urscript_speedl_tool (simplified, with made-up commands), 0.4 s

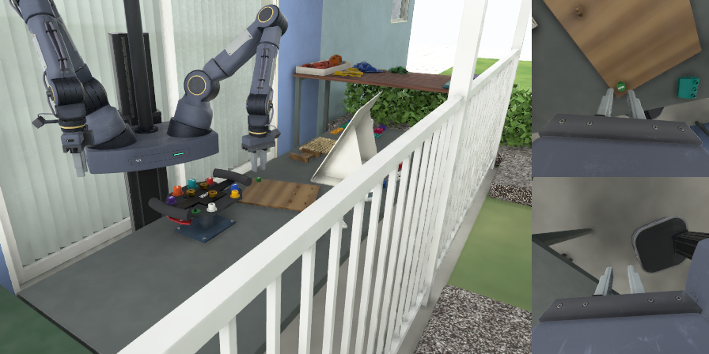R -523 438 1083, 0 100 0, -20 0 98, 27. L -25 535 1352, 0 100 0, -81 0 -59, 25. Base. Camera 597, 0 39 92, 100 0 0

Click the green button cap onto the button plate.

right: speedl(in_tool([0.000, 0.000, 0.000, 0.00, 0.00, 0.00]), a=5)
right: rq_move(193)
left: speedl(in_tool([0.000, 0.001, 0.030, 0.00, 0.00, 0.00]), a=5)
left: rq_move(197)
set_base([0.000, 0.000, 0.000])
